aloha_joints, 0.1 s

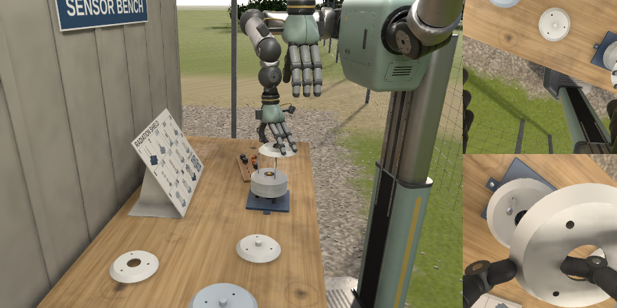R joints 92 11 -105 108 -70 -1 73, 412 30 217, -3 10 -99, -38 92 10, 36, tips 0 -29 130, 23 95 136, 0 24 131, -23 93 136. L joints 156 51 -140 113 -84 36 -134, 448 353 496, 0 0 -100, 0 -100 0, 126, tips 0 76 145, 23 -74 147, 0 -74 147, -23 -74 147. Torso joints 937. Base. Camera 720 1159 660, -14 -92 -38, -99 15 0
[2.729, 0.889, -2.438, 1.968, -1.465, 0.635, -2.334, 1.00, 0.000, 0.076, 0.145, 0.023, -0.074, 0.147, 0.000, -0.074, 0.147, -0.023, -0.074, 0.147, 1.612, 0.200, -1.832, 1.877, -1.214, -0.017, 1.267, 0.28, 0.000, -0.029, 0.130, 0.023, 0.095, 0.136, 0.000, 0.024, 0.131, -0.023, 0.093, 0.136, 0.937, 0.000, 0.000, 0.000]

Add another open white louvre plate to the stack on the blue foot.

[2.729, 0.888, -2.437, 1.968, -1.465, 0.635, -2.333, 1.00, 0.000, 0.076, 0.145, 0.023, -0.074, 0.147, 0.000, -0.074, 0.147, -0.023, -0.074, 0.147, 1.612, 0.224, -1.835, 1.889, -1.212, -0.020, 1.256, 0.17, 0.000, -0.016, 0.124, 0.023, 0.088, 0.140, 0.000, 0.010, 0.124, -0.023, 0.087, 0.140, 0.937, 0.000, 0.000, 0.000]
